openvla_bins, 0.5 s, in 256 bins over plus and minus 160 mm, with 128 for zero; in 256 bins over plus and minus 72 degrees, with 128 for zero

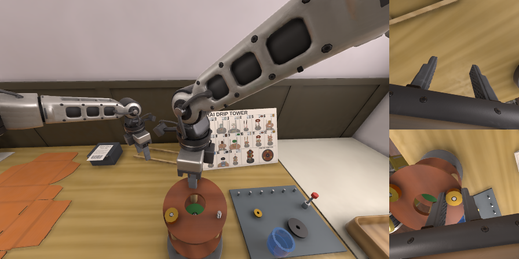R -1 128 344, 0 84 55, 18 -54 82, 26. L -219 102 554, 0 84 55, 74 37 -57, 58. Base. Camera 549, 0 -84 -54

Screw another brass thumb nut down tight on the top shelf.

128 128 128 128 78 95 96 128 128 128 128 128 128 134 128 128 128
